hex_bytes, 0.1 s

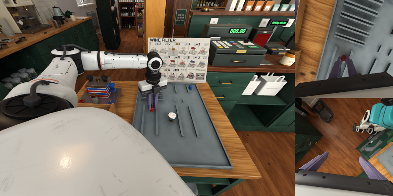R 482 87 -254, 0 100 0, -59 0 81, 128. L 25 470 464, 0 100 0, 91 0 41, 21. Base. Head 54 41. Camera 506, 0 66 75, 100 0 0

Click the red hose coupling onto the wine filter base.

80080080080080080000081D7CF721800800800FFF800800800800800
